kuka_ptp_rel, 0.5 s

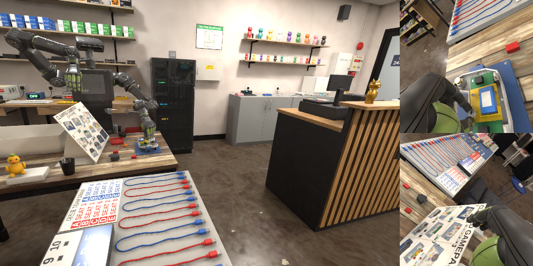R joints 142 24 -114 115 96 -69 87, 424 -45 1107, 0 0 -100, 100 0 0, 96, tips 15 -12 123, 21 106 124, 4 106 125, -13 107 122, -28 104 102. L joints 35 40 -32 94 25 -79 45, 562 313 804, -2 0 -100, -95 -31 2, 0, tips 12 -38 123, 16 -59 124, 7 -44 64, -10 -42 57, -22 -41 52. Torso joints 379. Base. Camera 1747 137 1244, -86 40 -32, 41 91 4

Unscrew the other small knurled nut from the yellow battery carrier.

R: PTP_REL {A1 -0.12, A2 -0.07, A3 -0.09, A4 0.01, A5 -0.15, A6 0.09, A7 0.11}
L: PTP_REL {A1 3.21, A2 7.72, A3 -3.03, A4 -8.02, A5 31.11, A6 17.88, A7 -44.35}
L: GRIP(2.9)
L: SET_thumb({thumb_x -2.1, thumb_y 7.6, thumb_z 1.3})
L: SET_index({index_x -0.8, index_y -7.9, index_z 1.5})
L: SET_middle({middle_x 0.0, middle_y 1.0, middle_z 1.2})
L: SET_ring({ring_x 0.1, ring_y 0.2, ring_z 1.3})
SET_torso({t1 1.0})
